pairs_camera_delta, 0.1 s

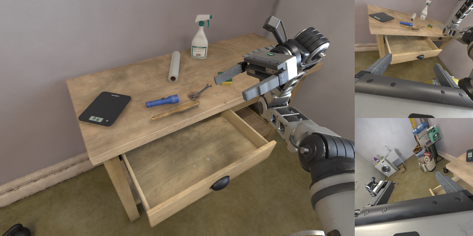R 124 -72 434, -88 47 -8, -30 -41 86, 110. L 31 283 300, 4 -36 93, 100 -6 -6, 110. Camera 1505, 1 -72 -70

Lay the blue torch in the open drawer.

R: grip=-4
